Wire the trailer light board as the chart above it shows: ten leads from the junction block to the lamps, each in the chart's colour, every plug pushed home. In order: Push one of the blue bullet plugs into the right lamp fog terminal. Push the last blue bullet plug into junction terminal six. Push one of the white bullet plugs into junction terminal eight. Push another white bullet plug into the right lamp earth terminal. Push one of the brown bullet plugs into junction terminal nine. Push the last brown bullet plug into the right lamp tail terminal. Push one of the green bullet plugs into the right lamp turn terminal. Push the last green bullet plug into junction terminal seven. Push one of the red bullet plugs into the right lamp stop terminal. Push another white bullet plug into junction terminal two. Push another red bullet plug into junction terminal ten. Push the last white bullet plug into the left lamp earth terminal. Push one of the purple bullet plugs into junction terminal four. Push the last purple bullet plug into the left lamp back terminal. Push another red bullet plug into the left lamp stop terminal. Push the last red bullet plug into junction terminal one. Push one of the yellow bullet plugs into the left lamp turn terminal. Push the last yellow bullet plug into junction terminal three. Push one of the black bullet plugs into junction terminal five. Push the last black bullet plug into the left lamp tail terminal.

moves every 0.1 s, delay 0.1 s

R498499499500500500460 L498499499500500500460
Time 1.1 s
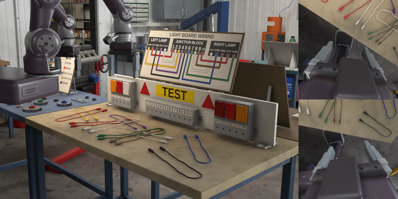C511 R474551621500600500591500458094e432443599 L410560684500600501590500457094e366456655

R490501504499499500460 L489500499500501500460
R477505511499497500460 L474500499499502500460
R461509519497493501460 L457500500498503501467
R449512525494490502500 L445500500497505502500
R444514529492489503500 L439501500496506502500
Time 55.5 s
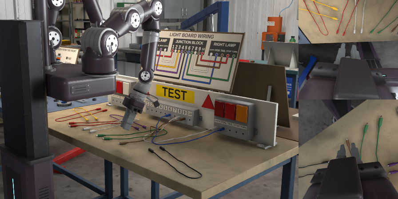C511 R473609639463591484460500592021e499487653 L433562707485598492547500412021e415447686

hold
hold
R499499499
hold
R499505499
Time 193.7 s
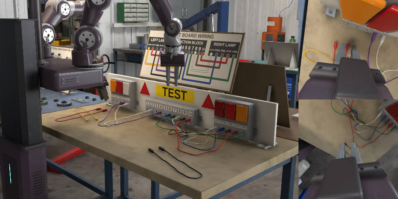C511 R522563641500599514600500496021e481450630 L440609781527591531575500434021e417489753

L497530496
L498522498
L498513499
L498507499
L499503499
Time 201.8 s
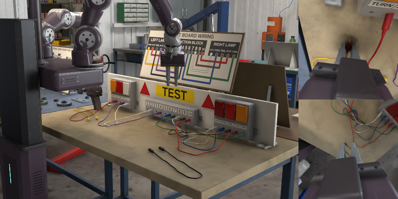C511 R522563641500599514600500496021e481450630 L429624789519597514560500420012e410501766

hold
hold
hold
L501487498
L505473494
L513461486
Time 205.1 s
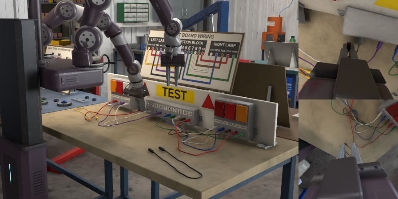C511 R522563641500599514600500496021e481450630 L492613736518597517567500426011e442501716

L506498507
L505499506
L507498507500500499500
L508495509
L510494510
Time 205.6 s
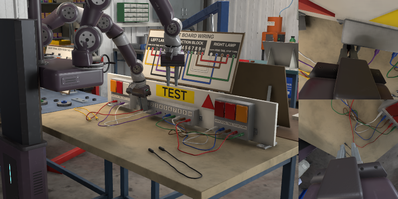C511 R522563641500599514600500496021e481450630 L495613739517597516567500426011e444503718

L510497510
L511500510
L510502510
hold
L502499503
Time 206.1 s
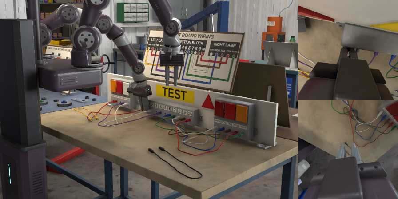C511 R521563640501599514600500496021e481450630 L496613740516598515567500426011e444504719

L499497500
L498497499
hold
hold
hold
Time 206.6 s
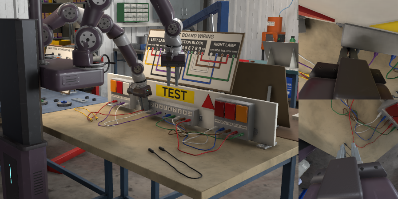C511 R523563642500599514600500496021e481450630 L496613740518597516567500426011e444503718

L498497499500500500510
hold
L497496499
L492488496
L484479492500501500500
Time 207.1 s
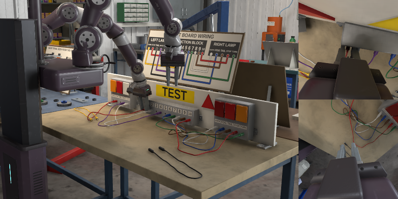C511 R522563641500599514600500496021e481450630 L496612739518597516568500426021e443500718

L469477487500509499500
L456481483501519499500
L447488481501526499500
L443495483501530499500
L443500486501534498500
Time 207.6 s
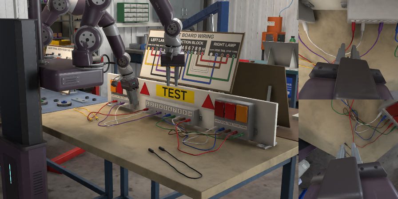C511 R522563641500599514600500496021e481450630 L479603733523596513548500412021e434486716

L444502487500538497500
L448502490499541496500
L453502494499542496500
L459502499498542496500
L464502503498541496500
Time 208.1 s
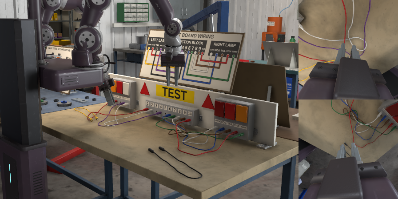C511 R522563641500599514600500496021e481450630 L452603728532595494481500402021e421481724

L469502507497538497500
L473503510497536497500
L477505512498535498500
L481507511498533499500
L488510507499526499500
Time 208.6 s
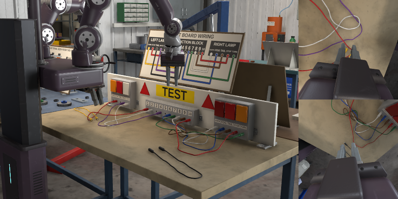C511 R522563641500599514600500496021e481450630 L437605732525592469422500437021e417483744

L493512501499518500500
L497508499500510500500
L499502499
hold
hold
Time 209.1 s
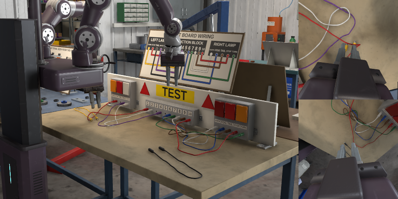C511 R522563641500599514600500496021e481450630 L434609734515591462407500463021e419488750

L498510506501505500500
L498521512501511500500
L499527512501510500500
L499527508501506500500
L499521504
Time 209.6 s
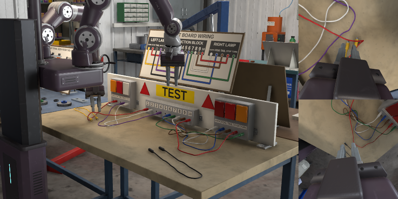C511 R522563641500599514600500496021e481450630 L433617737511592461404500473021e421495753

L499514501501501500500
L499508500
L499504500
L499502500
L499501500
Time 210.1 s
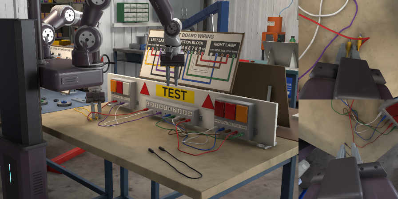C511 R522563641500599514600500496021e481450630 L433624738509592462403500476021e422502754

hold
L499501500500500500479
hold
hold
hold
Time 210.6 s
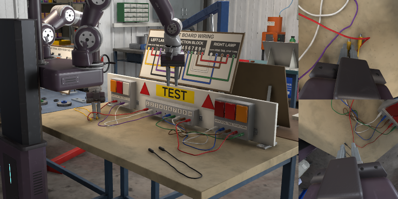C511 R522563641500599514600500496021e481450630 L433624739510592462403500476011e422502754

hold
hold
L498485501
L499469505500497500500
L501458517500483500500
L502457528499468501500
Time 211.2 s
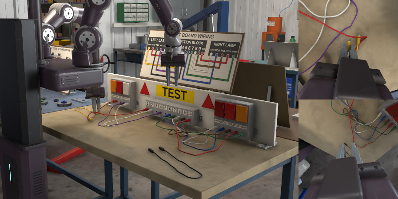C511 R522563641500599514600500496021e481450630 L434616741512592463404501472011e421496754

L502466536499459500500
L503478538499455500500
L503488537499454500500
L503493535500453500500
L503497534501453500500
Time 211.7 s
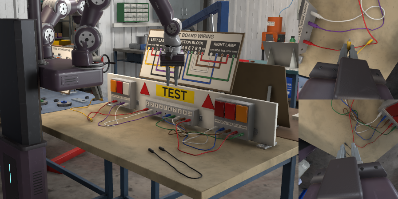C511 R522563641500599514600500496021e481450630 L435603759535592480452499413011e408483757

L502499533501454500500
L502502535501454500500
L503505536501453500500
L506511539501453500500
L508517539501457500500
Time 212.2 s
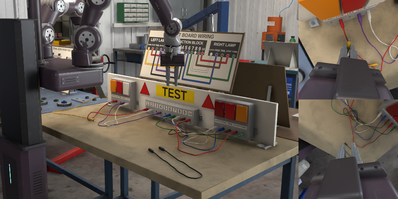C511 R522563641500599514600500496021e481450630 L438605778538592513535499406011e406484754

L509519530501470500500
L509517518501483500500
L505509508501493500500
L501502502
hold
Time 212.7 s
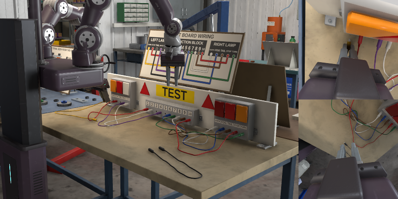C511 R522563641500599514600500496021e481450630 L442613790530591527568499427011e410495753

hold
hold
hold
hold
hold
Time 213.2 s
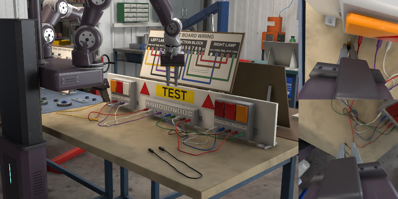C511 R522563641500599514600500496021e481450630 L442613790530591527568500426011e411495753

hold
hold
hold
L500499500
L503499503
L506499506501499500500
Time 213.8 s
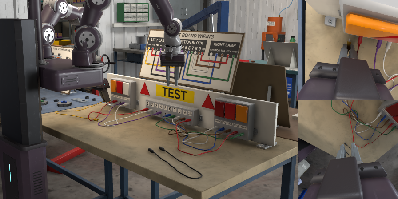C511 R522563641500599514600500496021e481450630 L442612790530591527568500426011e411495753

L506499507
L505498506
L506498506
L507498507
L508496509
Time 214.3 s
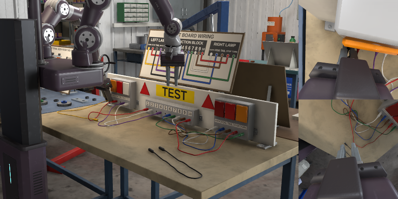C511 R522563641500599514600500496021e481450630 L445612793529592528568500427011e413496754

L509495510
L509498510
L509501510
L509502510
L506502507
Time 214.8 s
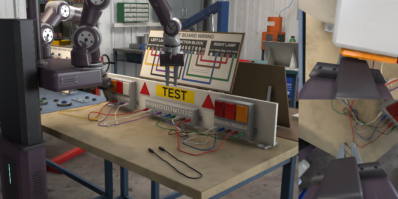C511 R522563641500599514600500496021e481450630 L447613794528592527568500427011e415497756

L502498503
L498497499
L497497499
hold
hold
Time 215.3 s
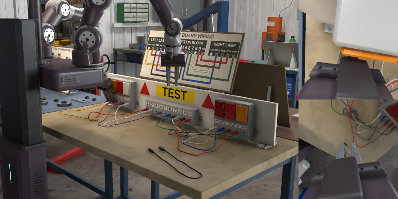C511 R522563642500599514600500496021e481450630 L447613794530591528568500427011e413496754

hold
L498498499500500500510
hold
hold
L499499499
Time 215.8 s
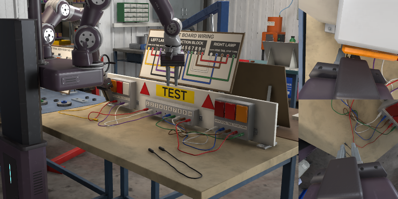C511 R522563641500599514600500496021e481450630 L446612794530591528568500427021e413496754

L499497498
L495487494500501500500
L489477486500503500500
L480476470498514502500
L473483455496527505500
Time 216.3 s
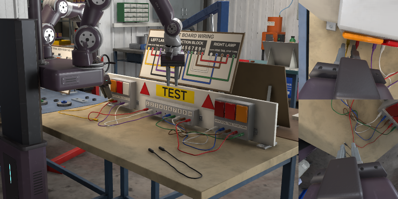C511 R522563641500599514600500496021e481450630 L443606790531591527565500424021e411491752

L471493448495536509500
L471501447494540512500
L472504449496542514500
L473505451498542514500
L474505452500540513500
